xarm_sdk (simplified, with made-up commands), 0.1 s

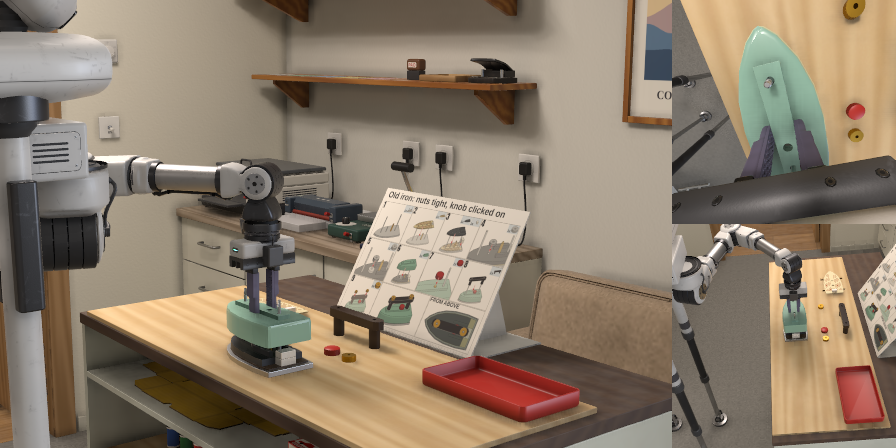R 627 58 116, -1 0 -100, 100 0 -1, 26. Base. Camera -355 -1483 580, 59 79 -17, 80 -60 0
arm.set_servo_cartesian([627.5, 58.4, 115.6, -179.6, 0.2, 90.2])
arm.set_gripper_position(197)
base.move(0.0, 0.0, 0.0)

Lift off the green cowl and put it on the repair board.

arm.set_servo_cartesian([627.6, 58.5, 157.8, -179.6, 0.1, 90.2])
arm.set_gripper_position(138)
base.move(-0.2, 0.2, 0.0)
